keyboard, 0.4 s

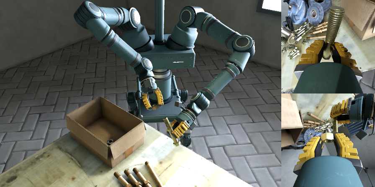R 43 720 949, 25 58 -78, 96 -27 10, 28. L 120 812 863, -68 41 -62, -43 47 78, 16. Camera 933, -2 57 82, 100 3 0

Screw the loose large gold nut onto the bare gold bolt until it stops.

R> d17 r26 s43 k6 q14 l1 x5 L> x9
